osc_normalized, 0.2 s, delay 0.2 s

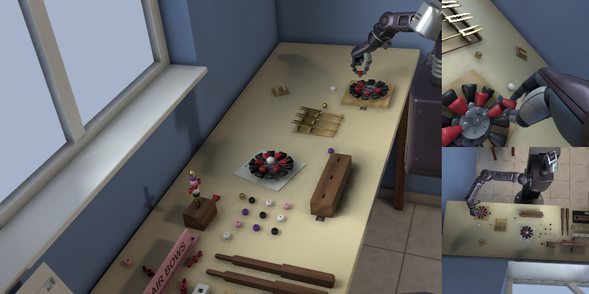R 350 -613 87, 0 0 -100, 100 9 0, 7, tips 13 25 104, 13 52 105, 5 37 60, -8 34 53, -18 33 48. Base. Camera 16 1175 1021, 38 -74 -55, -92 -38 -13

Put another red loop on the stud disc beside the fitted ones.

[0.003, 0.008, 0.004, 0.000, 0.000, 0.000, 1.00, 0.000, 0.000, 0.000, 0.000, 0.000, 0.000, 0.000, 0.000, 0.000, 0.000, 0.000, 0.000, 0.000, 0.000, 0.000, 0.002, 0.005, 0.002]
